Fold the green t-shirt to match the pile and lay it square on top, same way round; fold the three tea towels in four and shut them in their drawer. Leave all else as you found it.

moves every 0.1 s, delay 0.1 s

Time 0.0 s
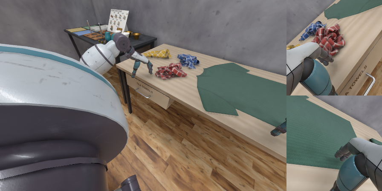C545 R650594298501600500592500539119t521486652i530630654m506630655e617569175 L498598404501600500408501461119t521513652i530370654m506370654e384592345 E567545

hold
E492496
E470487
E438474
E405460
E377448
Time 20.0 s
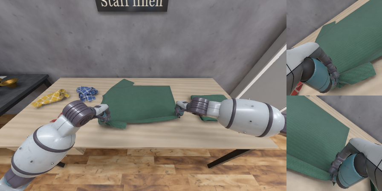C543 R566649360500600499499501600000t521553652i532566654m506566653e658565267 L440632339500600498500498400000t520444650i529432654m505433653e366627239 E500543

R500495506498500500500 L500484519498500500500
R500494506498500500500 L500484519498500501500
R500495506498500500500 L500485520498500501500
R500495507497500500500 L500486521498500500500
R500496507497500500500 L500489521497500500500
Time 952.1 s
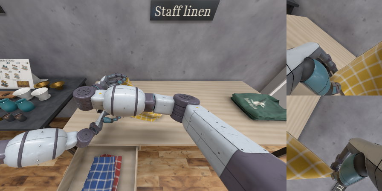C540 R468576381584505553447500585000t518557651i531565656m503561655e547584327 L451645366583534544547500412020t522463653i530422655m506422654e340573261 E500540

L502500501i500505500m500505500
L502501501t500497500i500505500m500505500
Lt500497500i500503500e501498504
L501500500t499496500
Lt500495499i500505499m500502499
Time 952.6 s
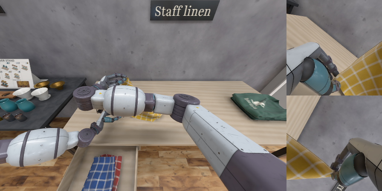C540 R468576381584505553447500585000t518557651i531565656m503561655e547584327 L452646366583534544547499412008t522458653i530429655m506429655e341573262 E500540

Lt502483494i499513495m500507497
Lt504471488i499521491m501511495
Lt504468485i499522490m501511495
hold
Lt505469485i499523489m500507497
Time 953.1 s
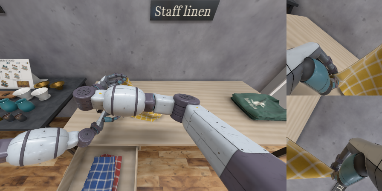C540 R468576381584505553447500585000t518557651i531565656m503561655e547584327 L452645366583534544547500412000t521450651i530434654m506436652e341573262 E500540

Lt505468485m500508497
Li499524489
Lm501508497
Lt505468484i500525488
Lt505467484i499525488m501509496
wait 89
R500500500499500501500
R503498499499500503500 L499498499501501501500
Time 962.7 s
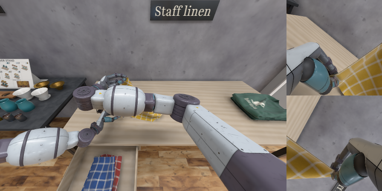C540 R468576381584505553447500585000t518557651i531565656m503561655e547584327 L452645366583534544547500412000t521450651i529434654m507438653e341573262 E500540

R506496497500500505500 L499494499502502502500
R510494495500500508500 L500490499502503503500
R514493494499500511500 L500488498503504504500
R517492494498500512500 L500486498503505504500
R517492493498499513500 L500484498504505504500
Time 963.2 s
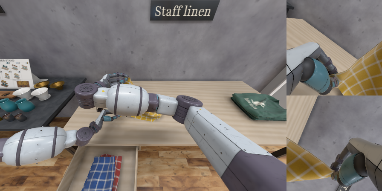C540 R473574379582518554446493584000t518557651i531565656m503561655e553587326 L452641365584537541542506409000t521450651i529434654m507438653e339570260 E500540

R518492493499499514500 L500482498504506504500i500526488
R519492493499500513500 L501482498504506504500
R519491493499500513500 L501481499504506504500t506466484m500509495
R519491493499499514500 L501481499504505504500
R520491494499499513500 L502480499504506504500m500509495
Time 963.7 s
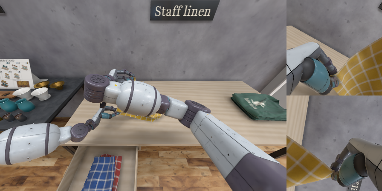C540 R482571375574540555448482583000t518557651i531565656m503560655e562594322 L452632364584541535532515406000t521450652i529435654m507438653e336565257 E500540

R521491494499500513500 L503479499504506504500t506465483
R521490493499500513500 L502478500505507506500i500526487
R522490493499500512500 L503478500506509507500
R523490494498500511500 L504477500506510507500
R524490495498499512500 L505476499506510507500
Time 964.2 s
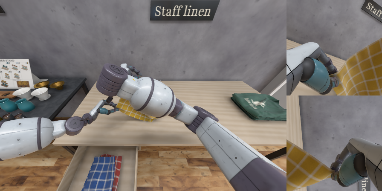C540 R493566372561557555452472583000t518556651i531565656m503560655e571600318 L454621363584547528517527405000t521450652i529435655m507438653e334560254 E500540

R525490495499499512500 L506474499507510507500m500510495e498489498
R525489495499500512500 L507474499507510507500
R525489495499500512500 L507473499507509507500
R525490494499499512500e517508491 L507473499506509507500
R525490494499500511500e517508491 L508471499506510507500
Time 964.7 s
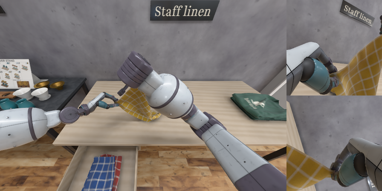C540 R506561369545571554457464583000t518556651i531565656m503560655e580606313 L457607362581555520496540408000t521450652i529435655m506439653e333554253 E500540

R525490495499500511500 L509470499507510507500
R524491495499499512500 L509471498507509507500
R523491493499499512500 L509470498506509507500e501508500
R523491492498500511500 L510466498506509507500
R524491492498500510500 L511465497505508506500
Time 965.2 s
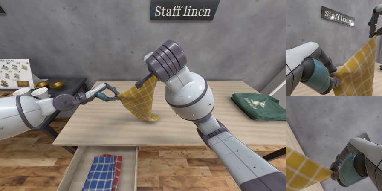C540 R518556366528580553464457583000t518556651i531565656m503560655e586611307 L461592361575564514474548416000t521450652i529435655m506439653e333556253 E500540

R524492492499500510500 L512461497505507505500
R524492492499500511500 L513461497505507505500
R523493493499499511500 L512463497505508505500
R521493493499499510500 L511466498505507506500
R517496494499500509500 L510472498505505506500
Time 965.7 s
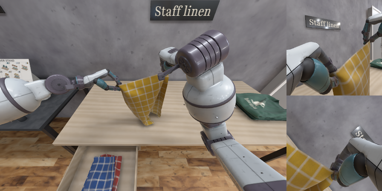C540 R530552361510585551472453584000t518556651i531565656m503560654e589617301 L467572359570571510458552426000t521450652i529435655m506439653e335552258 E500540

R513496495499500508500 L509475497505502506500e502485508
R510497496499500506500 L508481495504497507500e501482505
R509497496499500504500 L507482495504492508500e501486503
R508498495499500503500 L507483494504490508500
R508498495500500503500e505501497 L507482495505490508500
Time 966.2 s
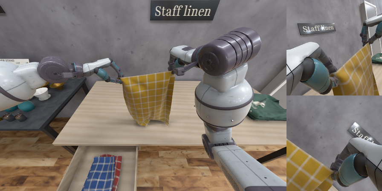C540 R536551359500587550477452584000t518556651i531565656m503560654e589619298 L471561358559579519454552428000t521450652i529435655m506439653e336546261 E500540

R508499496500500503500e510501497 L507484495505490508500
R507498496500500503500e513498497 L507485496504489508500
R506497496500500503500e513496496 L506485496505489508500
R505499495499500504500e514498495 L506489495505490509500
R504499495499500504500e514498495 L505490494504490509500
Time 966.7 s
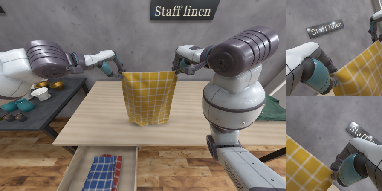C540 R540550356495587549480451585000t518556651i531565656m503560654e596618296 L473553356542583536461552424000t520450652i529435655m506439653e338543267 E500540

R503499496499499503500e513498495 L505491494504490509500
R502500497500499503500e513497495 L504494495504490508500
R501500497500500503500e512497496 L504497496504491507500
R500500498500500503500e512496496 L503500497503494506500
Re512495496 L501500498502496504500
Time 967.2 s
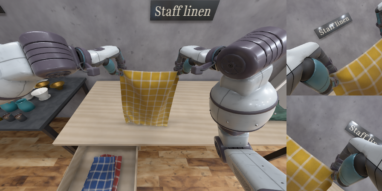C540 R541549354490587549482450585000t518556651i531565656m503560654e603616294 L475549354523584548468554422000t520450652i529435655m506439652e344541277 E500540

R499500499
L500500499500499501500
hold
hold
hold
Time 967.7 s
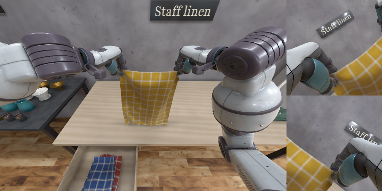C540 R540549354490587549482450585000t518556651i531565656m503560654e605616293 L475549353520584550469554422000t520450652i529435655m506439652e345541278 E500540

hold
hold
hold
hold
hold
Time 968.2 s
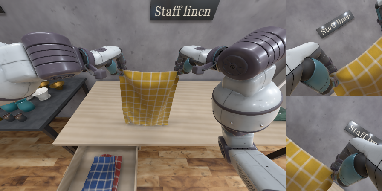C540 R540549354489587549482450585000t518556651i531565656m503560654e605616293 L475549353520584550469553422000t520450652i529435655m506439652e345540278 E500540

hold
hold
hold
hold
hold
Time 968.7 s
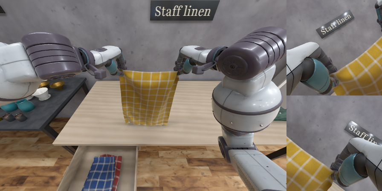C540 R540549354489587549482450585000t518556651i531565656m503560654e605616293 L475549353520585550469553422000t520450652i529435655m506439652e345540278 E500540

hold
hold
hold
hold
hold
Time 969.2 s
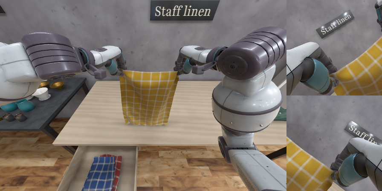C540 R540549354489587549482450585000t518556651i531565656m503560654e605616293 L475549353520585550469553422000t520450652i529435655m506439652e345540278 E500540

hold
hold
hold
hold
hold
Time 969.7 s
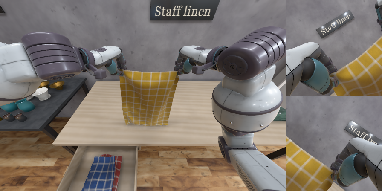C540 R540549354489587549482450585000t518556651i531565656m503560654e605616293 L475549353520585550469553422000t520450652i529435655m506439652e345540278 E500540

hold
hold
hold
hold
hold
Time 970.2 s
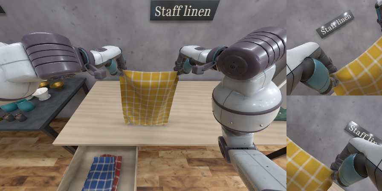C540 R540549354489587549482450585000t518556651i531565656m503560654e605616293 L475549353520585550469553422000t520450652i529435655m506439652e345540278 E500540

hold
hold
hold
hold
hold
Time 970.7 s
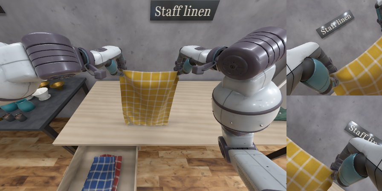C540 R540549354489587549482450585000t518556651i531565656m503560654e605616293 L475549353520585550469553422000t520450652i529435655m506439652e345540278 E500540

hold
hold
hold
hold
hold
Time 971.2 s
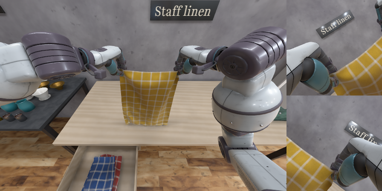C540 R540549354489587549482450585000t518556651i531565656m503560654e605616293 L475549353520585550469553422000t520450652i529435655m506439652e345540278 E500540

hold
hold
hold
hold
hold
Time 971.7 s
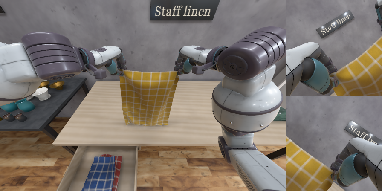C540 R540549354489587549482450585000t518556651i531565656m503560654e605616293 L475549353520585550469553422000t520450652i529435655m506439652e345540278 E500540

hold
hold
hold
hold
hold
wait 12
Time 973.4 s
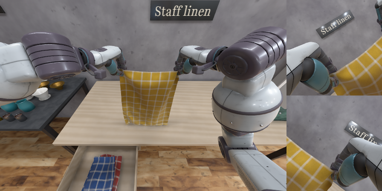C540 R540549354489587549482450585000t518556651i531565656m503560654e605616293 L475549353520585550469553422000t520450652i529435655m506439652e345540278 E500540

hold
hold
R502503504 L497503505
R504506509 L495506510499500501500
R505509515 L495510516
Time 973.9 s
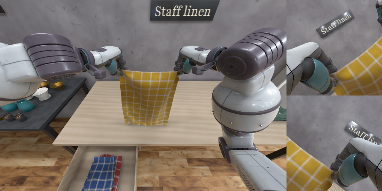C540 R541551356490587549482450585000t518556651i531565656m503560654e605617292 L474551356519585549468553421000t520450652i529435655m506439652e344541278 E500540

R505512519 L496512520
R503516522 L497516523e502506503
R500518525 L500518525e504506506
R498518526 L500518526
R499518526 L500518526
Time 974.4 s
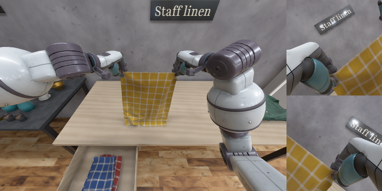C540 R542559368490587548482451585000t518556651i531565656m503560654e605621287 L473559368519585549468552421000t520450652i529435655m506439652e346545280 E500540

R500518526 L500518525
R500517526 L500517526
R500516526 L500516526
R500516526 L500517526e506506508
R500517526 L499517526
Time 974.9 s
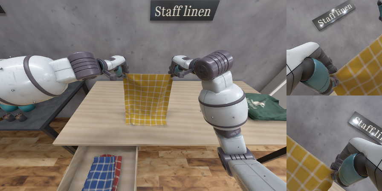C540 R542568382490587548482451585000t518556651i531565656m503560654e603625285 L473569382519585548468552421000t520450652i529435655m506439652e350550285 E500540

R500518525 L499517525
R500519524 L500519524
R500518525 L500518525
R500519525 L500518525
R500519524 L500519524e508507509
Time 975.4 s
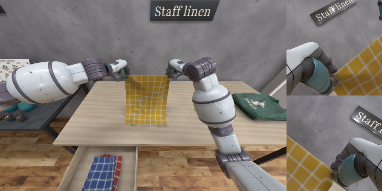C540 R542578396490587548482451585000t518556651i531565656m503560654e601627284 L473578396519585549468552421000t520450652i529435655m506439652e354555290 E500540

R500519524 L499520524
R500519524 L499519524
R500519524 L500520523
R500520524 L500519523
R500519523 L500520524
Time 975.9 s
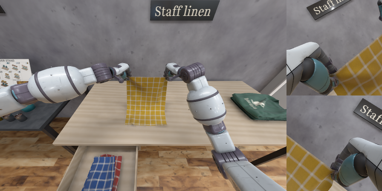C540 R542588409490587548482451585000t518556651i531565656m503560654e598628285 L473589409519585548468552421000t520450652i529435655m506439652e359560295 E500540

R500520523 L499520524e510507509
R500520524 L499520523
R500520524 L499519523
R500520523 L500521523
R500520523 L500520524
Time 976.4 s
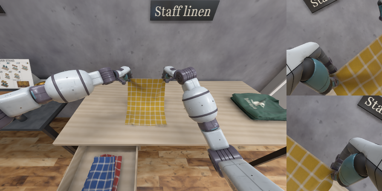C540 R542599422490587548482451585000t518556651i531565656m503560654e594628287 L472600422519585549468552421000t520450652i529435655m506439652e365564300 E500540

R500520523 L499520524
R500520523 L500520523
R500520523 L500521523e514506511
R500520523 L500520523
R501520523 L499519523
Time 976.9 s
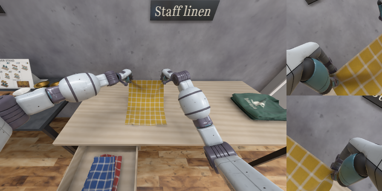C540 R542610434490587548482451585000t518556651i531565656m503560654e590627290 L472610434519585549468552421000t520450652i529435655m506439652e372568306 E500540

R500521523 L500521522
R500521523 L500521523
R500520523 L499521523
R501520523 L499521522
R500521522500500501500 L500521521
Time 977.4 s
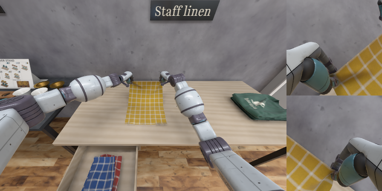C540 R542621447490587548482451585000t518556651i531565656m503560654e585625295 L472622447519585548468552421000t520450652i529435655m506439652e382573311 E500540

R500519519 L500519520
R500517517 L500516517
R500513513 L499512513
R500507508 L500508508
R500503503 L499504504
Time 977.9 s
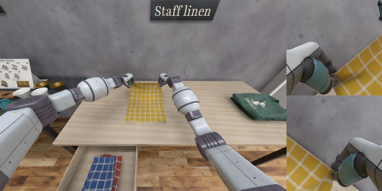C540 R542629455489587548482451585000t518556651i531565656m503560654e582622299 L472630455519585549468552421000t520450652i529435655m506439652e389576315 E500540

R500501501
hold
hold
hold
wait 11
R500499494 L500499495
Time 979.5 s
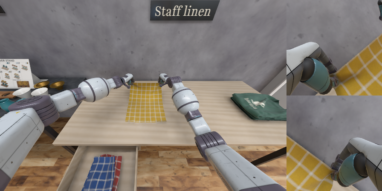C540 R542630455489587548482450585000t518556651i531565656m503560654e582622299 L472630455519585549468552421000t520450652i529435655m506439652e390576315 E500540

R500498488 L500498489
R500498482 L499496482e485501491
R500496478 L498496478
R500498474 L499497474
R500498473 L499498472
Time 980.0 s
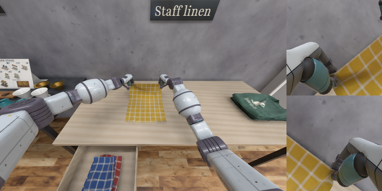C540 R542628447489587549482450585000t518556651i531565656m503560654e585628292 L472629447519585549468553421000t520450652i529435655m506439652e382578309 E500540

R500499472500499500500 L499498473
R500500472 L499500472500501499500
R500501472500500500500 L499501472
R500501472 L499502472e485504485
R500503472 L499503473e486503485
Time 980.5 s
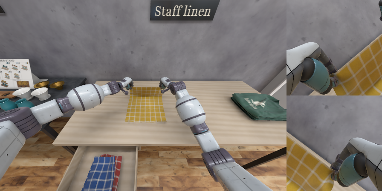C540 R542628432489586549482450584000t518556651i531565656m503560654e589635280 L471628432520585549468553421000t520450652i529435655m506439652e373583300 E500540

R500504472 L499504473e486505485
R500507472 L499507472e487507485
R500506472 L499505473e488507485
R500504473 L499505473e488506484
R500506472 L499507472e489506484
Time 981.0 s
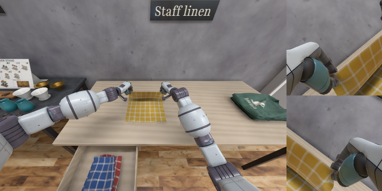C540 R542631416489586549482449584000t518556651i531565656m503560654e593641268 L471630417520585549468553422000t520450652i529435655m506439652e366586292 E500540

R500507472 L499507473e489506484
R500507473 L499506474e490506485
R500509473 L499509473e490506485
R500508473 L499509473
R500509473 L499509474
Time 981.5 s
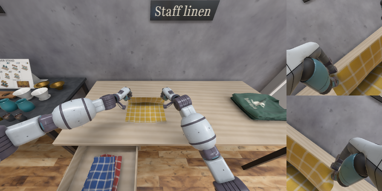C540 R542635402489586549482450584000t518556651i531565656m503560654e596646254 L470634402520585549468553422000t520450652i529434655m506439652e360590283 E500540

R500510474 L499510474
R500511474 L499511474
R500512474 L499512474
R500513475 L499513475e493505485
R500513476 L499513476e494504486
